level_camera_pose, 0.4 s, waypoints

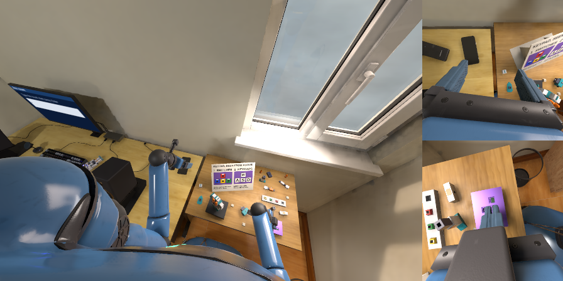R 349 914 150, 55 82 -15, -29 1 -96, 3. L -159 672 422, 25 85 46, 88 1 -48, 94. Base. Camera 1711, 0 76 65, 100 0 0
R587728287555582485471501404003 L460668356525585546588501452094 B500500500

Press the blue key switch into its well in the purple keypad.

R587730287555582485471501404000
